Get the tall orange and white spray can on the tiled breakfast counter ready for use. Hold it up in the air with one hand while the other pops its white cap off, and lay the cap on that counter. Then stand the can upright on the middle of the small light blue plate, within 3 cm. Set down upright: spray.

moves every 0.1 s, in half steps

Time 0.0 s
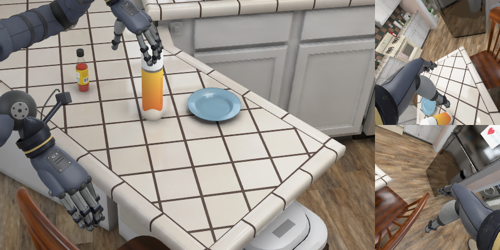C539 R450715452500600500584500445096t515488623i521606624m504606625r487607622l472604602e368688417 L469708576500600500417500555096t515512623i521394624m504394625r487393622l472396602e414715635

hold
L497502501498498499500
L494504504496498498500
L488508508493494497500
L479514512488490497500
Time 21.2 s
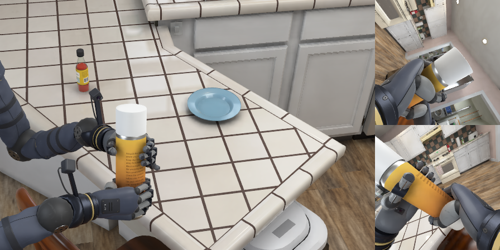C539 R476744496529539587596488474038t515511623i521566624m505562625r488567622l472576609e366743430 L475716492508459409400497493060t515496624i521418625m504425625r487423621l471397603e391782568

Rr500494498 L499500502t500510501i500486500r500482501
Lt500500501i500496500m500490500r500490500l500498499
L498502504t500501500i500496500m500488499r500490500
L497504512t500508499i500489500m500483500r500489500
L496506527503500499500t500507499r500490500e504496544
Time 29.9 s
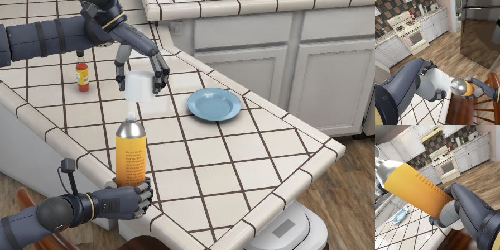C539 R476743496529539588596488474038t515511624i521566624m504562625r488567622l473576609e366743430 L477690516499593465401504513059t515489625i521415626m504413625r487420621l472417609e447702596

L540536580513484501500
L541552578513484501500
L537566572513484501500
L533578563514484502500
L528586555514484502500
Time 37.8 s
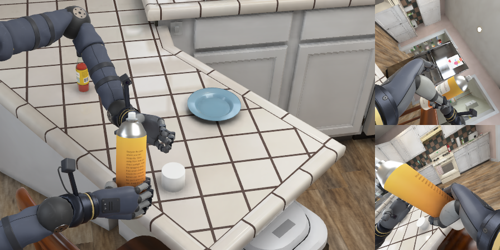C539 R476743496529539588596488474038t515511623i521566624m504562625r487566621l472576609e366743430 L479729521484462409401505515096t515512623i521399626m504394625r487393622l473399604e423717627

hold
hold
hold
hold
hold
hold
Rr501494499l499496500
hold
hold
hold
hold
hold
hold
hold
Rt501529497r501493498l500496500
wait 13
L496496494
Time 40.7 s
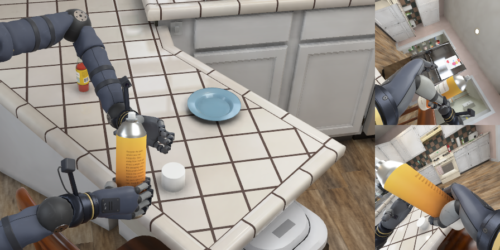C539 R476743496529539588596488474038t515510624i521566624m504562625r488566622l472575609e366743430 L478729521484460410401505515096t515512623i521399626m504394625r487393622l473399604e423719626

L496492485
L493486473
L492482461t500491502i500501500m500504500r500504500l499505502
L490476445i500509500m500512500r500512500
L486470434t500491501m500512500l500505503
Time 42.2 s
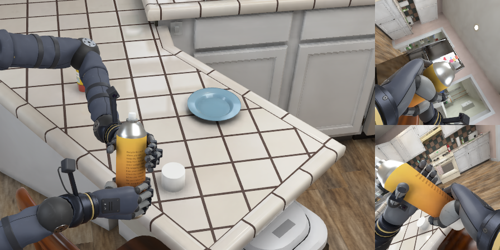C539 R476743496529539588596488474038t515510624i521566624m504562625r487565622l472575609e366743430 L473717493484460410401505516071t515496624i521410626m504410625r487410622l472407608e430734612

Li500504500
Li500505500l500503501
Lt500501500i500504500m500505500r500505500
Li500504500m500505500r500505500
Li500505500m500505500
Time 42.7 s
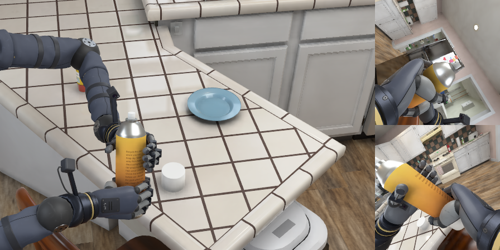C539 R476743496529539588596488474038t515510624i521566624m504562625r487565622l473575609e366743430 L473717493484460410401506516067t515499624i521417626m504418625r487417622l473410609e430734612

Li500505500m500505500r500505500
L497500501499500502500i500505500m500505500r500505500
Li500505500m500505500r500505500
Li500505500m500505500r500506500
Li500505500m500505500r500506500
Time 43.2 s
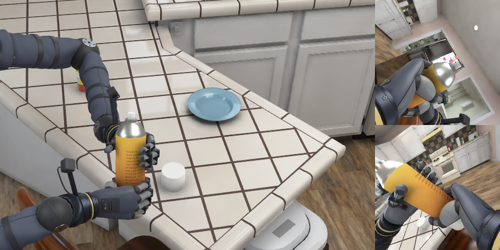C539 R476743496529539588596488474039t515510624i521566624m504562625r487565622l473575609e366743430 L473717493484460410401506516060t515500624i521424626m504425625r487424622l473410609e430734612

Li500505500m500505500r500506500
Li500506500m500505500r500506500
Li500506500m500505500r500506500
Li500506500m500505500r500506500
Li500506500m500505500r500506500
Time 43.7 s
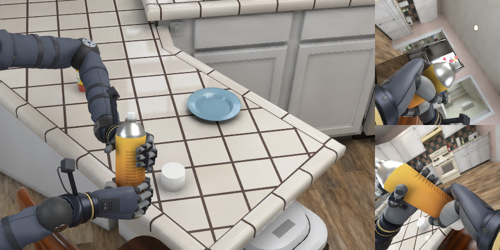C539 R476743496529539587596488474039t515510624i521566624m504562625r487565622l473575609e366743430 L473717493484460410401506516052t515500624i521432626m504433625r487433622l473410609e430734612

Lt500499500i500501500m500505500r500506500
Lm500505500r500506500
Lm500505500r500506499
Rt503531497m500492497 Lm500505500r500501499
Lm500505500
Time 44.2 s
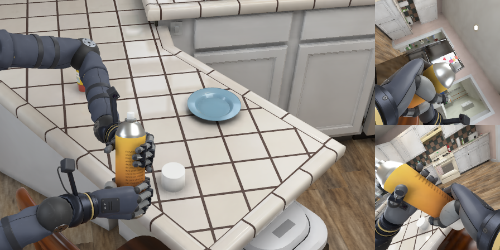C539 R476743496529539587596488474039t515510624i521566624m504562625r487565622l473575609e366743430 L473717493484460410401505515049t515501624i521433626m504440626r487439622l473411609e430734612

Lm500505500
Lm500505500
hold
Lt501483501i500508498m500503498r500501500
Lt501469498i500515495m500507495r500503499
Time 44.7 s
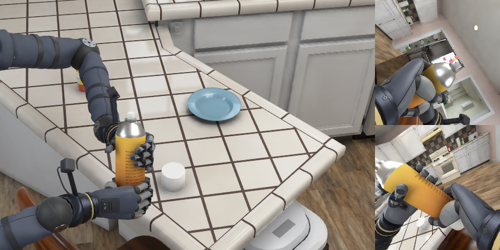C539 R476743496529539587596488474039t515510624i521566624m504562625r487565622l473575609e366743430 L473717493484459410401505516045t515499624i521434626m504444626r487439621l473410609e430734612

Lt502458494i499520493m500510494r500505498l500501500
Lt502464495m500510495r501506498l500503501
Lt501470496i499516495r501506498
hold
Lt500472496
Rt501524498i499485496m500494498r501494498l500498500
Rt500508500i500495499m500498499r500498499l500499500
Rt500499500i500501500m500501500r500501500l500501500
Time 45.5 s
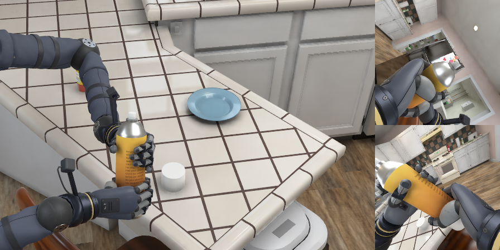C539 R476743496529539587596488473041t515508624i521567625m504562625r487565622l472575609e366743430 L473717493484459410401506515032t516488623i520437624m503446624r488440621l472411609e430734612

Rt500498500i501502500m500502500r500502500l500502500
Rt500498500i500503500m500504500r500504500l500504500
Rt501498500i500503500m500504500r500504500l500505500 Lt499472496l501502500
Rt501491500i500518500m500516499r500515500l500512500
Rt501486500i500522500m500521500r500522500l500515499
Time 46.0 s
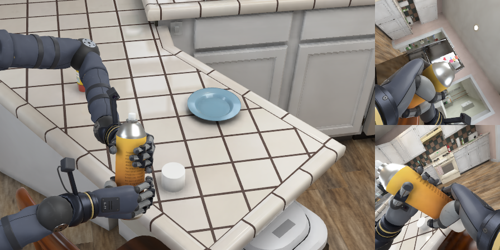C539 R476742496529539588596488474061t515500624i521578625m504573625r487576622l472586609e366743430 L473717493484460410401505516032t516488623i520437624m503446624r488440621l472411609e430734612

Rt501486499i500518500m500517500r500518500
Rt501491499i500508500m500514500r500512499
Rt501493498i500506501m500512500r500508499l500505498
R496498494t501493497i500509501m500518500r500514500l500510495 L500496509
R493494486i500513499m500516500r500515500l499510495 L504498520t498471496l502500500
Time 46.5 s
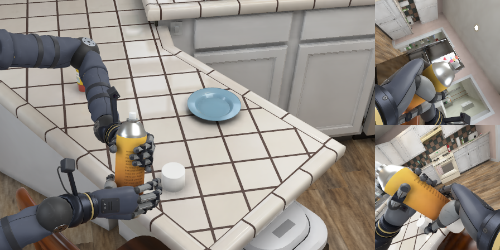C539 R476742495529539587596488474096t516484621i521598626m504599626r487600622l472599605e366743429 L474717494484459410401505516031t516488623i520437624m503446624r488440621l472412609e430733613

R489486471t500501500 L509500537
R482480457t499504502 L517502554
R478472442t499505502 L524506573
R477470435 L528510588
R477472439t500502501 L531512596502496501500
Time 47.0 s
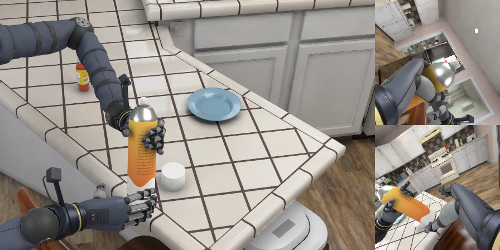C539 R471736481529539587596488474096t515488623i521605624m504606626r487607622l472604602e361740421 L480720513484460410401505515031t515488623i520437624m503446624r488440621l473410609e426723623

R481476450 L533510596502492501500
R486482467 L535510597504488502500
R491490481 L535512597505482504500
R496496489 L535514595506476505500
L534514595506474505500i500515496m501508497l500502501
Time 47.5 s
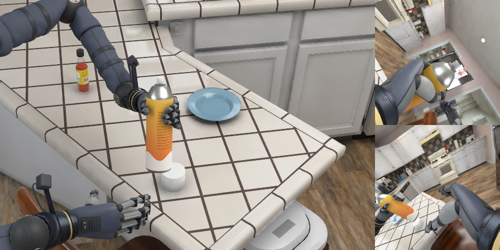C539 R469733474529539587596488474096t515488623i521605624m504606626r487607622l472604602e357739417 L490724539500464407400501499031t514488623i520437624m503446624r488440621l473410609e419707632

L535512595509472504500
L536514594509470504500
L536514594508470506500
L539516593508470506500
L539516593508470506500e486478507
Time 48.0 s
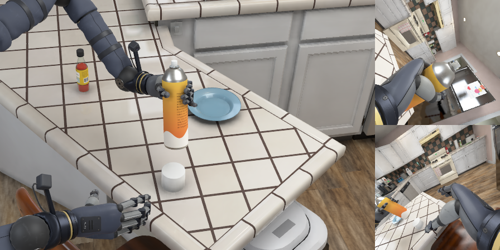C539 R469733474529539587596488474096t515488623i521605624m504606626r487607622l472604602e357739417 L500729563525471408403497475032t514488623i520437624m504446625r488440621l473411609e415694634

L537518592508470506500
L540516591508470506500
L540518591508470506500
L540518591508472506500
L539520588510472507500
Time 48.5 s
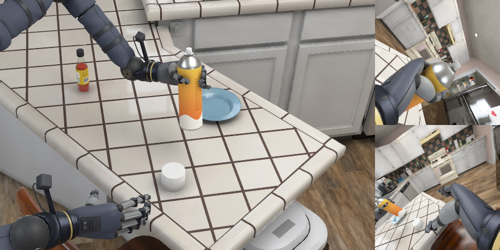C539 R469733474529539587596488474096t515488623i521605624m504606626r487607622l472604602e357739417 L512735588550480416414495450032t514488623i520437624m504446625r488440621l473411609e414692635

L539520588510470507500i500515496l499501500
L540522586508470506500
L540524586508470506500
L540526586510470507500t502472497l500502500
L540526586510470507500
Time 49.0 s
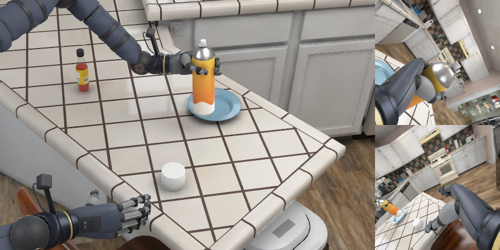C539 R469733474529539587596488474096t515488623i521605624m504606626r487607622l472604602e357739417 L525743616574490433432496426032t513488623i521436624m504445625r488439621l472413609e415696635

L540528585508470506500
L538532581508470506500
L535534578507472508500
L529532566507476508500r500506498l500502500
L521526551506480505500
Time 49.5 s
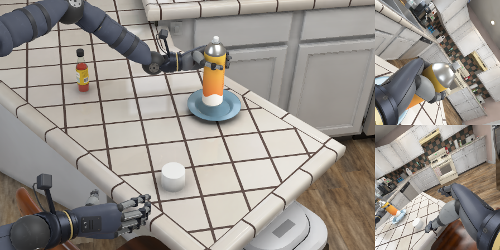C539 R469733474529539587596488474096t515488623i521605624m504606626r487607622l472604602e357739417 L535753637588498452452499412032t513488623i521436624m504445625r488439621l472415609e418707632

L511520534505486502500
L504512520503490503500t503471496l500502500
L501504507
hold
Ll500502500
hold
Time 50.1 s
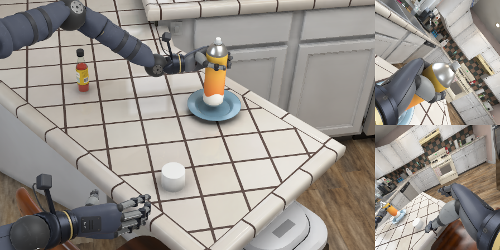C539 R469733474529539587596488474096t515488623i521605624m504606626r487607622l472604602e357739417 L536756641590500457457500410032t514488623i521436624m504445625r487440621l472419609e420712631

hold
Ll500502500
L498494499
R496500498 L498492499
Lt503471497m501509496l500502500
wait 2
L499500497t503471496l500502500
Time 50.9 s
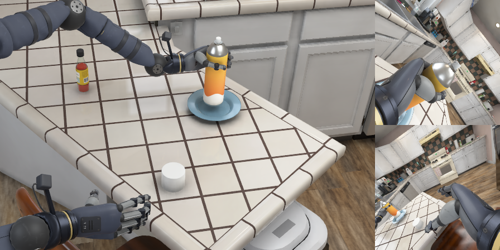C539 R469733474529539587596488474096t515488623i521605624m504606626r487607622l472604602e357739417 L536755641590500457457500410032t514488623i521436624m504445625r487440621l472421609e420712631

L497508497
L497520497
L499528497
L499526497
L498520499
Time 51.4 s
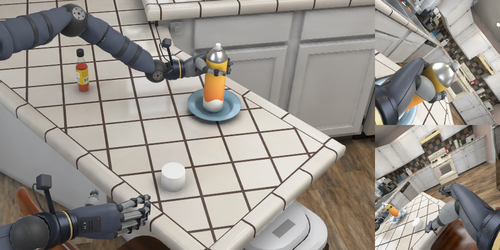C539 R469733474529539587596488474096t515488623i521605624m504606626r487607622l472604602e357739417 L537761641590500457457500410032t515488623i521436624m504445625r487440621l472422609e421717629

L498512499
L496506498
hold
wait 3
R500500500
L501504498
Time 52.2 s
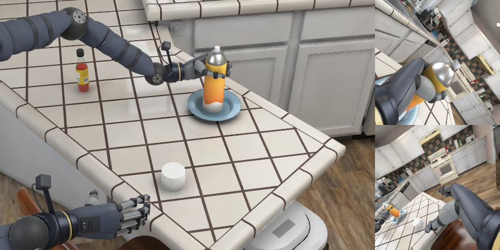C539 R469733474529539587596488474096t515488623i521605624m504606626r487607622l472604602e357739417 L536763641590500457457500410032t515488623i521436624m504445625r487440621l472423609e421719629

L501506498
L501506498
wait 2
Lt500485499i500508498m500505498r500503499
Lt499500500i500501500m500501500r500501500
Lt500501500i500499500m500499500r500498500l500498500
Lt500502500i500497500m500497500r500497500l500497500
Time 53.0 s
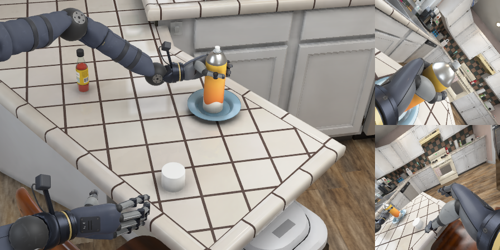C539 R469733474529539587596488474096t515488623i521605624m504606626r487607622l472604602e357739417 L536763641590500457457500410037t516490623i521433625m504444625r487438621l472422609e421719628

Lt500503500i500497500m500497500r500496500l500497500
Lt499506500i500489500m500488500r500491500l500492500
Lt498515500i500478500m500476500r500475500l500489499
Lt498516500i500478500m500472500r500478501l501489499
Lt499514499i500488500r500483500
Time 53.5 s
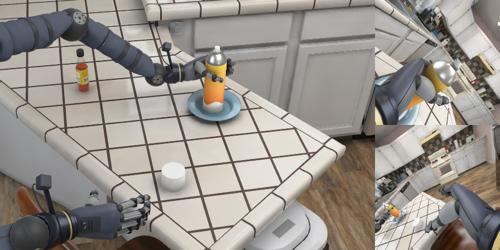C539 R469733474529539587596488474096t515488623i521605624m504606626r487607622l472604602e357739417 L536764640590501457457500410072t515505624i521413625m504422625r487417622l472410608e421719628

Lm500489500r500493500l500499500
L495500502t500510496i500493500m500488500r500489500l499492497
L486500507t500509496i500485499m500482500r500486500l499487494
L472498513t500503500i500485499m500484500r500484500
L453494520t501495503l500494497
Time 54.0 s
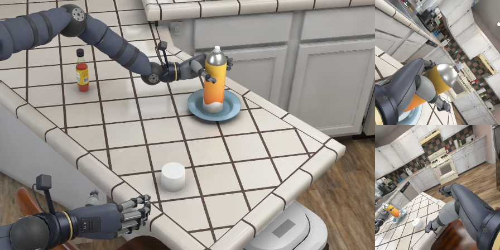C539 R469733474529539587596488474096t515488623i521605624m504606626r487607622l472604602e357739417 L532764642590501457457500410096t515518621i521395624m504395626r487396622l472396603e420717630

L434490525
L417482528
L409474526
L406466523
L416462516
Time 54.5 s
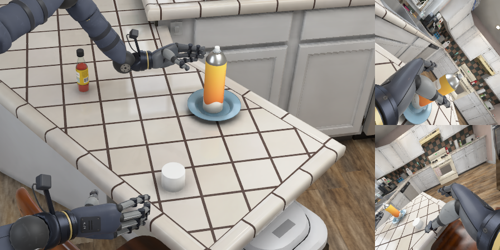C539 R469733474529539588596488474096t515488623i521605624m504606626r487607622l472604602e357739417 L511759649590501457457500409096t515512623i521394624m504394625r487393622l472395602e416696634

L430462510
L450470503
L469478501
L484488501
L493496501
